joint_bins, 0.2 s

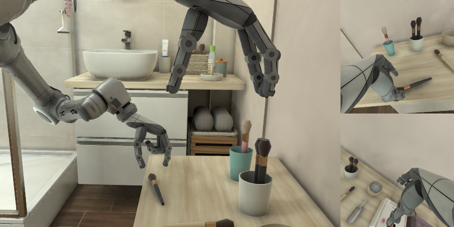R joints 67 56 -46 123 57 -97 71, 640 -180 349, 0 0 -100, 100 0 0, 104, tips 9 -10 133, 25 112 135, 7 113 135, -11 113 131. L joints 7 45 -33 131 14 -73 77, 526 228 66, 10 -35 -93, -96 -27 0, 30, tips 13 -19 134, 16 -83 135, 7 -47 80, -11 -43 71. Torso joints 529. Camera 582 -620 412, -1 97 -23, 100 2 2

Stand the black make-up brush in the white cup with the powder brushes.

128 128 128 128 128 128 128 255 128 128 128 128 128 128 128 128 128 128 128 128 127 123 124 121 122 133 127 55 128 124 128 128 131 128 128 128 128 128 128 128 128
